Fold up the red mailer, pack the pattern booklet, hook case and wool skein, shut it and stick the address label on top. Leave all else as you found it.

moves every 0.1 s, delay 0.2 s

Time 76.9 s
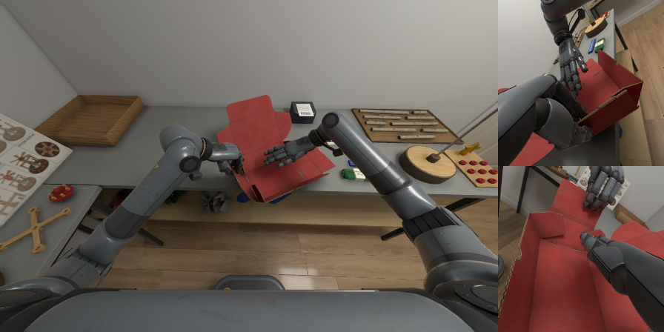C552 R541629350488599492401488503024t559603574i533642597m506645610r478644597e602593273 L489614333515599507412517456004t517467624i524447625m506446625r487448621e407609258 E500552

Rm500504496 Lt501492497i500505498m500501499r500505499
Lt502486495i499508497m500503498r500503499
Lt502483494i499509496m500504497r500504498
Lm500503498
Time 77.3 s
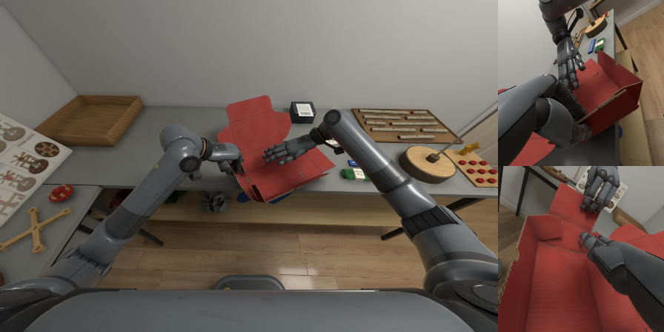C552 R541628350486599492401487503028t559603574i533642597m506652602r478644597e601592274 L489614333515599508412517456000t517465624i524449625m506448624r487449622e407609258 E500552

R499500499 L500500499
R499500498 L500499497m500503499
hold
L500500499
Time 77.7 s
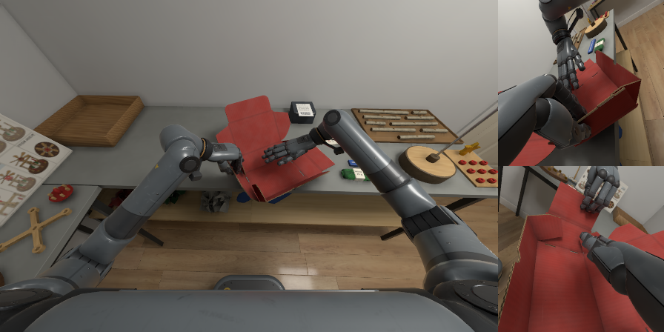C552 R540628350487599492401487503028t559603574i533642597m506653602r478644597e601592274 L489614332515599507412517456000t517464623i524450624m506449624r487450621e407609258 E500552

hold
hold
L496500502500502500500
L491500504500504500500
L486500506500506500500
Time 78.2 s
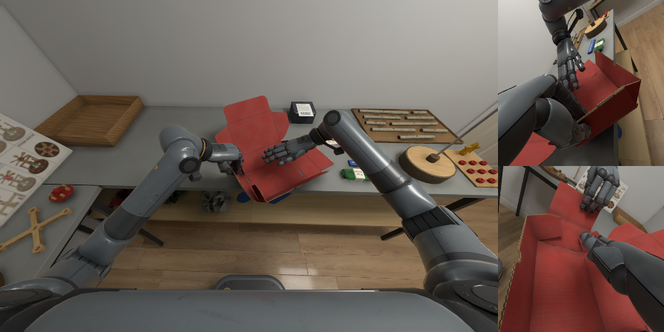C552 R540628350487599492401487503028t559603574i533642597m506653602r478644597e601592274 L489614332515599507412517456000t517464623i524449624m506449624r487450621e407609258 E500552

R499500500499501501500 L482500508500508500500
R496500501496502503500 L480500509500509500500
R494500503493503505500 L481500509500509500500
R493499504492505506500 L482500509500509500500
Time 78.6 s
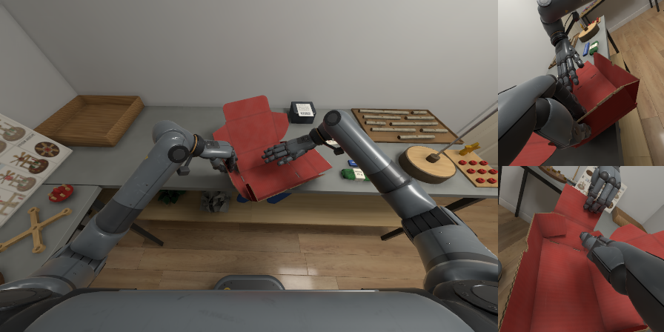C552 R540628350485598491401486504028t559603574i533642597m506653602r478644597e601593274 L482614335516599506408517465000t517464623i524449624m506449624r487450621e405607259 E500552

R492499503492505507500 L482500509500508500500
R492499503492505507500 L482499509500508500500
R493499504492505507500 L483499509499509500500
R492499504492505507500 L483500509499509500500
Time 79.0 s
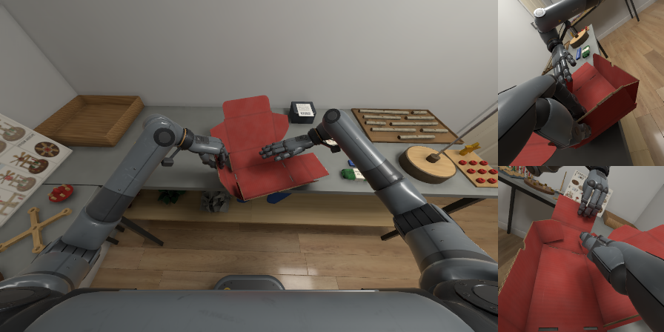C552 R536628350475595480404477512028t559603574i533642597m506653602r478644597e598594276 L474614339517598504404517478000t517464623i524449625m506449624r487451621e402603261 E500552

R493499504492505507500 L484500510500508500500
R493499504492505507500 L484500510500508500500
R492498504492505507500 L485500509500509501500
R492498505492505507500 L486500509500509501500
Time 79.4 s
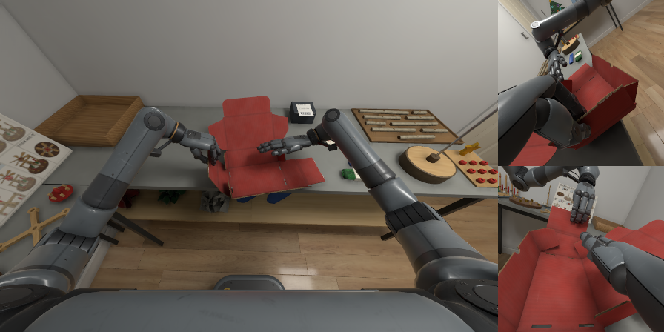C552 R533627352463588471408469523028t559603574i533642597m506653602r478644597e595595278 L467614343518598501402518491000t517464623i524449625m506449624r487451621e401600266 E500552

R493498505492505507500 L486500509500508500500
R495498504494504505500 L488500507500507500500
R496498502496503504500 L492499505500505500500
R498499501 Li499511496r500501500
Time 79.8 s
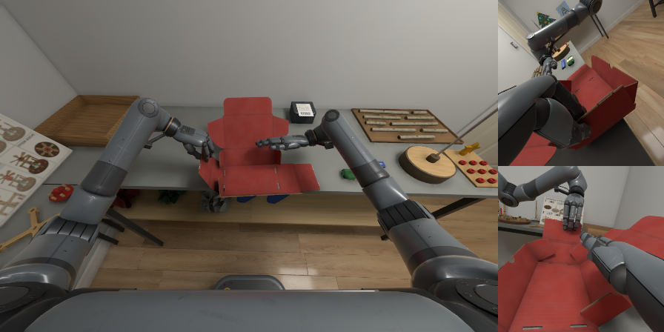C552 R529626354452579463414463534028t559603574i533642597m506653602r478644597e592596279 L460614347517599499402517504000t517464623i524449625m506449624r487451620e401597271 E500552

R500500500499501500500 L499499500
R500500500
R500500500500500500500
hold
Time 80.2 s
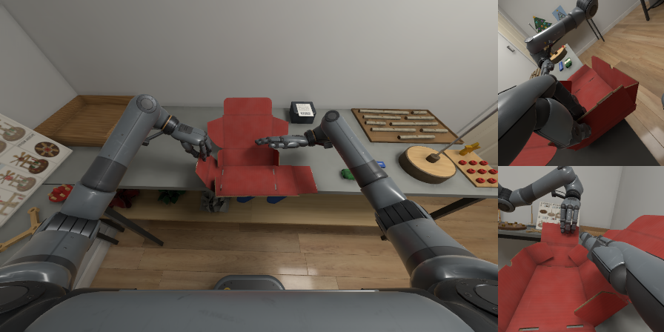C552 R528625354449577462415462537028t559603574i533642597m506653602r478644597e591597280 L459614348517598499402517507000t517464623i524449625m506449624r487451621e401595273 E500552

R500501499499500500500 L501500500500501500500
R500503499498501501500 L502501500500502500500
R500506499497501502500 L503501500500502500500
R500507499496501502500 L504501500500502500500
R499507499496502502500 L504501500500503500500
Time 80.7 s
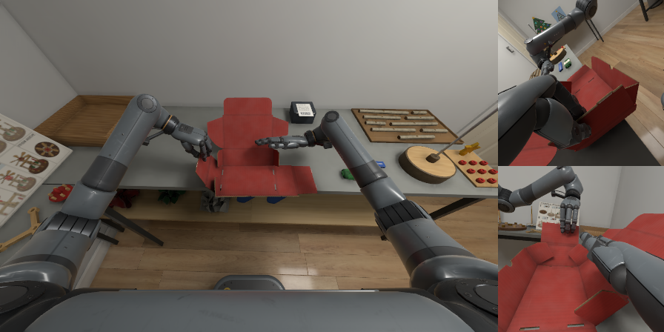C551 R528626354448576461416462538028t559603574i533642597m506653602r478644597e590597280 L459614348517598499402517508000t517464623i524449625m506449624r487451621e402595273 E500552

R500507499496502501500 L504501500500503501500
R500505499496501501500 L504501500499502500500
R500504500497501501500 L503502500499502500500
L501502500500501500500
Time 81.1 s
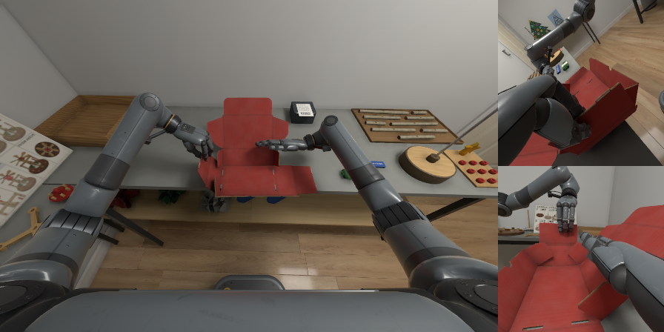C551 R528629354445572458418462542028t559603574i533642597m506653602r478644597e589598279 L461614348517599498402517512000t517464623i524449625m506450624r487451621e403595275 E500552

hold
hold
hold
hold
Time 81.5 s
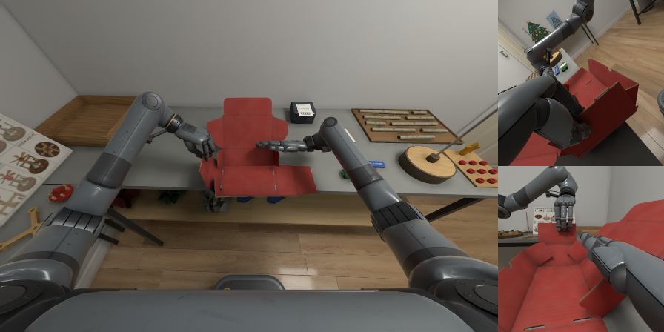C551 R528630353444571456418463544028t559603574i533642597m506653602r478644597e589598279 L461614348517599498402517513000t517464623i524449625m506450624r487451621e403595275 E500552

hold
Lt501486495i499512495m500501499r500502499
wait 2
R496503501500499500500
R493507500500498500500
R493512496501497499500
R495516491503497498500
R499516487509496496500
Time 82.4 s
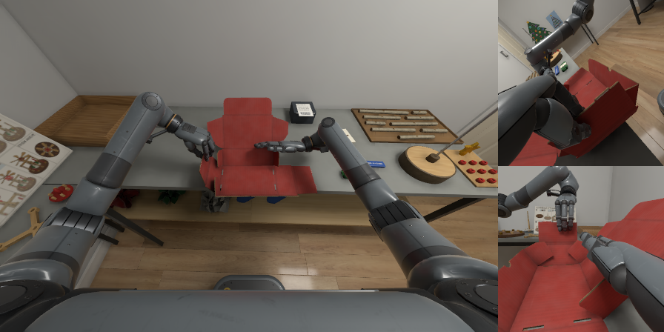C551 R526631354445571456418463543028t559603574i533642597m506653602r478644597e587599280 L461614348517599498402517513000t517464623i524449625m506449623r487452620e403595275 E500552

R502514486516494494500
R503513486518493493500
R502514488517494492500
R502516490516496491500r500500499
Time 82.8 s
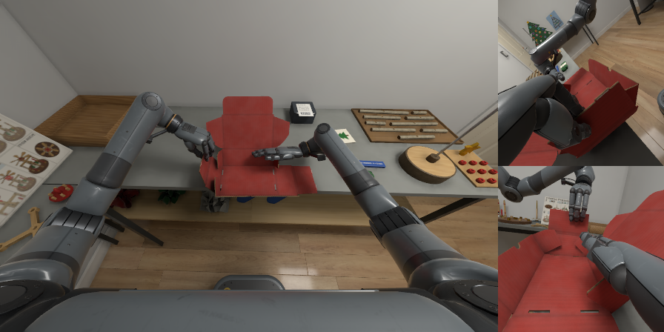C551 R526637349452580463413462532028t559603574i533642597m506653602r478644597e589601276 L461614348517599498402517513000t517464623i524449625m506449623r487452620e403595275 E500552

R501517490516497490500e513502483
R502515492513498491500
R501513495509498494500 L501502500
R501509498504499497500
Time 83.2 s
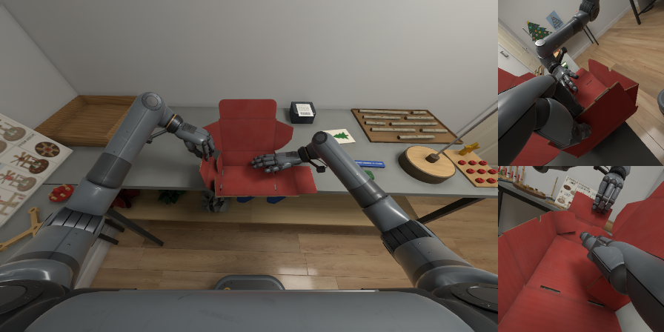C551 R527643346466593485407468516028t559603574i533642597m506653602r478644597e595603269 L461614348517599498402517513000t517464623i524449625m506449623r487452620e403595276 E500552

hold
hold
hold
R502505501498500498500r500500501
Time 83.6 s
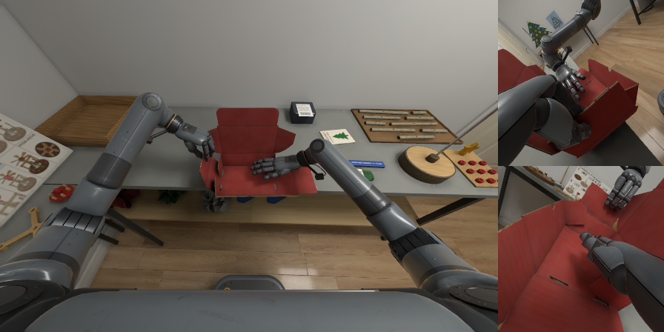C551 R527645345471596495405472511028t559603574i533642597m506653602r478644596e597603266 L462614348517599498402517513000t517464623i524449625m506449623r487452620e403595276 E500552

R504508501498500494500
R506510500497499489500 Li499513495m500500501r500501500
R509510500497498484500
R511510501497498482500
R511509502497498482500r500501499 Li499513494m500503498
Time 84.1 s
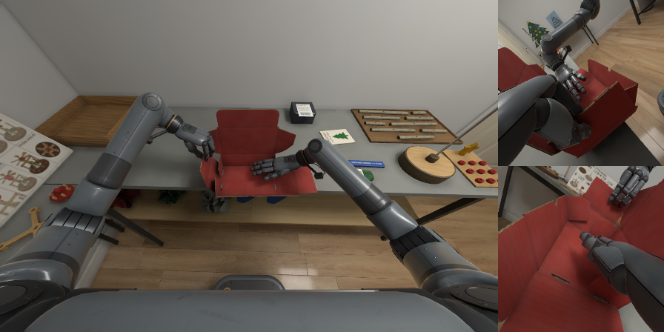C551 R529646345480598496403480510028t559603574i533642597m506653602r478645597e597602267 L462614348517599498402517513000t517464623i524449625m506449624r487452621e403595276 E500552

R510509502496499484500
R510510502496500487500
R509512501496500491500r500499501
R506513501r500499500
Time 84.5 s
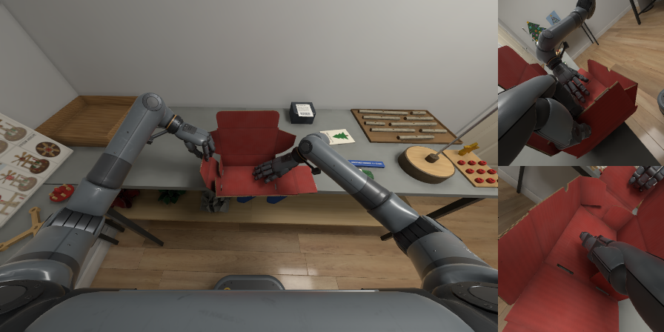C551 R533646345504600497400504507028t559603574i533642597m506653602r478645596e599598272 L462614348517599498402517513000t517464623i524449625m506450624r487452621e403595276 E500552

R505513501494501497500r500499501
R505514501r500500499
Rr500499500
R505515500
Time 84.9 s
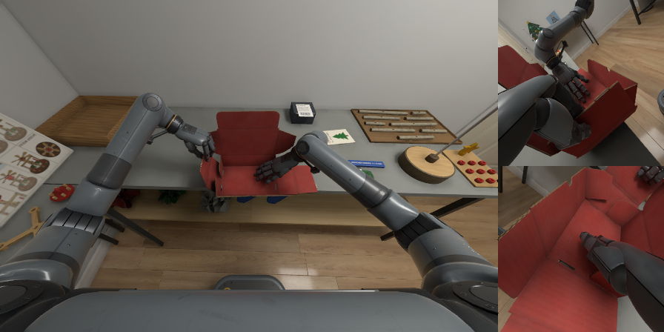C551 R534646346510600499401510506029t559603574i533642597m506654600r478644597e599597273 L462614348517599498402517513000t517464623i524449625m506450623r487452621e403595276 E500552

Rm500499502
Rr500501499
Rm500498502r500502499
Rm500497503 Lt500493498i499507497m500501499
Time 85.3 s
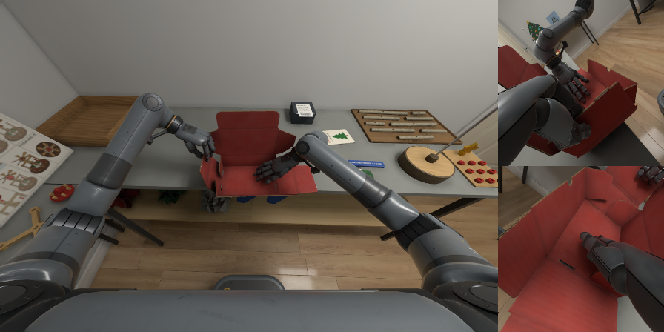C551 R534646346509600499401509506029t559603574i533642597m506654600r478643597e599597273 L462614348517599498402517513000t517464623i524449625m506450623r487452621e403595276 E500552

Rm500498502r500500501 Lt500499500i500501500m500501500
R506516500r500499501 Lt500501500i500499500m500499500r500499500
Lt500502500i500499500m500498500r500498500
Lt500502500i500496501m500497500r500497500
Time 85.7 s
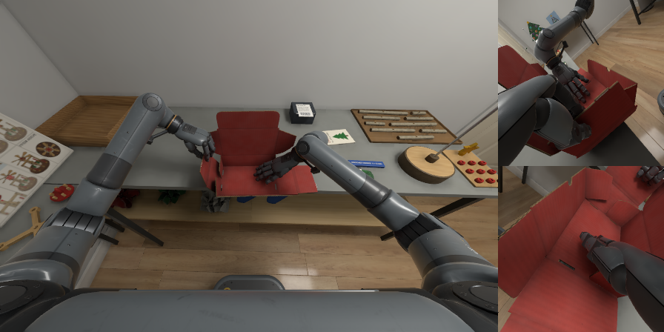C551 R534646346509600499401509506029t559603574i533642597m506653601r478645596e599597273 L462614348517599498402517513000t517464623i524448625m506450624r487452621e403595276 E500552

Lt500502500i500497500m500497500r500496500
Rm500497503 Lt500508500i501489499m500489500r499487500
Lt500509500i501487500m500487501r498482501
L501501503t500506500i501489499m500489501r499486500
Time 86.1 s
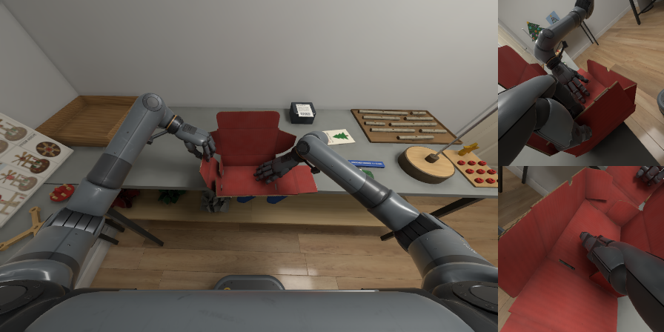C551 R534646346509600499401509506029t559603574i533642597m506654601r478644597e599597273 L462614348517599498402517513005t517467623i524445626m506447624r487449621e403595276 E500552

Lt500501500m500494501
hold
hold
hold
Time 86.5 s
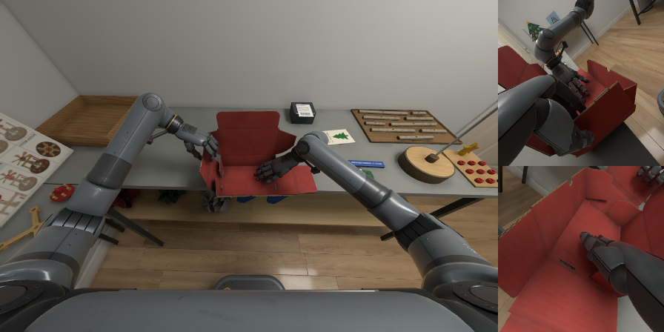C551 R534646346509600499401509506028t559603574i533642597m506653601r478644597e599597273 L462614348517599498402517513025t517475623i525433625m506434625r486433621e403595276 E500552

hold
Rm500497504 L501501503
L501499503500499500500
L500491502500496501500
L499479501499491502500
Rm500497503 L502473501500488502500e495498498
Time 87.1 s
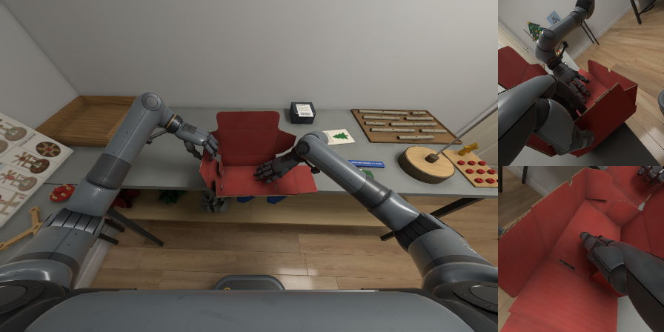C551 R534646346509600499401509506028t559603574i533642597m506653601r478644597e599597272 L462613348517599499402517512024t517474623i525432624m506433625r486432621e403595276 E500552

L507474502500489502500
L518480506499492502500
Rm500497504 L533490512499496501500
L538499520
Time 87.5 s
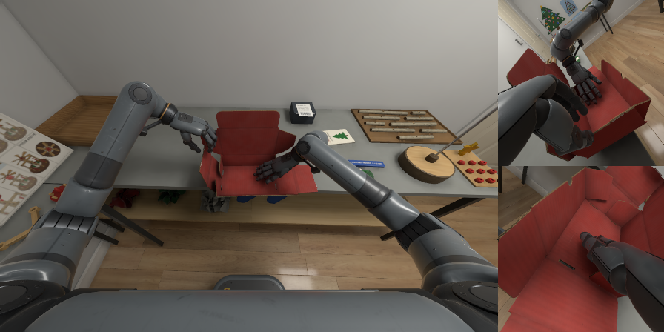C551 R534646346509600499401509506028t559603574i533642597m506653601r478644597e599597273 L463601348514599501401514496024t517474623i525432624m506433625r486432621e401594275 E500552

L530503530500500500500
Rm500498502 L520506537
Rr500501500 L512509538
L507511534t500503500i500498500m500497500r500497501
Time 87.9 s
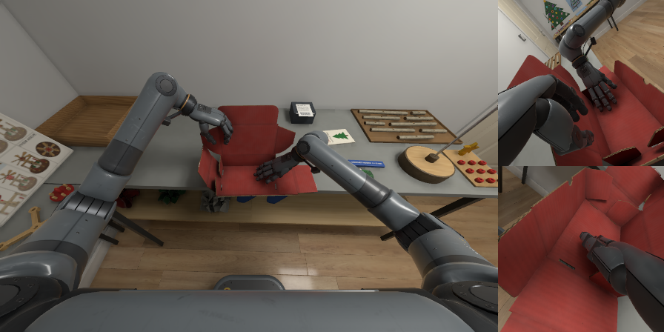C551 R534646346509600499401509506029t559603574i533642597m506654601r478644597e599597273 L477600357513599501401513494024t517474623i525432624m506433625r486432621e408591285 E500552

Rm500496505 L504510528r500495501
Rm500495505 L501508519t500505500i500495500m500495500r499492501
R504515499r500500499 L500505511t500504500r499493500
R504516499
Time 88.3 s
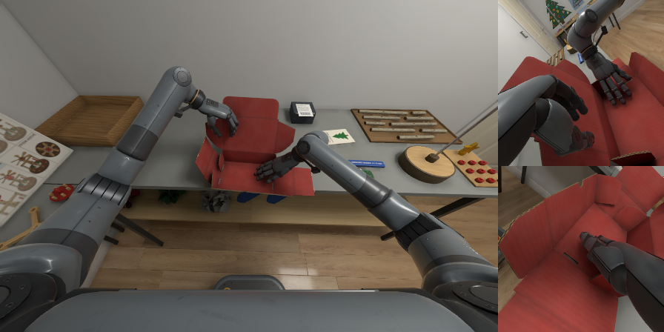C551 R534646346509600499401509507029t559603574i533642597m506655600r478645597e599597272 L479603369514599501401514494029t517476623i526430624m506430625r485430621e416587293 E500552

R505516499m500494506r500499500 Lr500495500
L500501499t500503500i500497500m500497500r499493501
Rm500494506r500500501 L499500492t500503500
Rm500494506 L495496479t500505500i500496500m500495500r499492500
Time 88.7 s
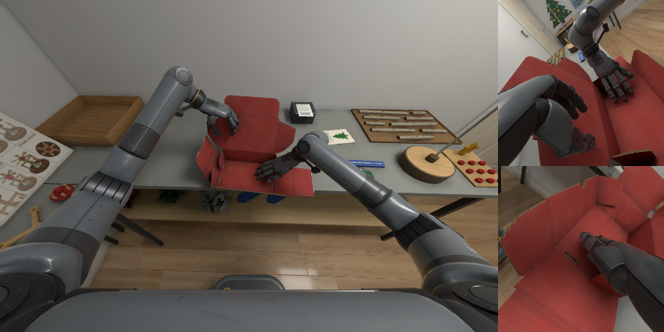C551 R535646346509600499401509507029t559603574i533642597m506653600r478644597e599597273 L479603370514599501401514494036t517479623i526427624m506427625r485426621e417586294 E500552

Rm500494507 L489492463t500504500i500496500m500496500r499493500
Rm500494507 L478492458500497499500t500505500i500496500m500496500r499494500
Rr500500499 L465495463500494497500t500505500i500496500m500496500r500499500
L455498471499493495500i500496500m500496500
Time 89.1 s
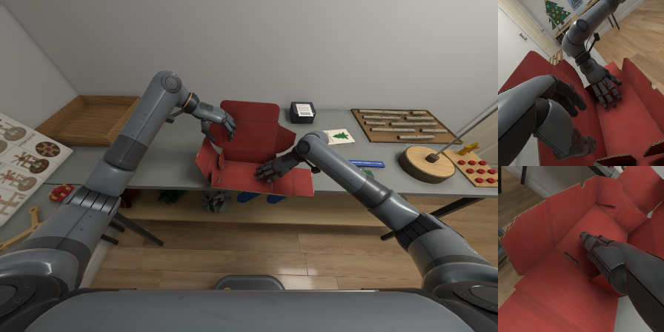C551 R534646346508600499401508507028t559603574i533642597m506653601r478644597e599597272 L475600357514599502401514493046t517484623i526422624m506422625r484417621e411590287 E500552

Rr500500499 L450501475499492494500t500504500i500496500m500496500r500501500
L453502479499492495500
L464501485499494497500
L478501492499497498500
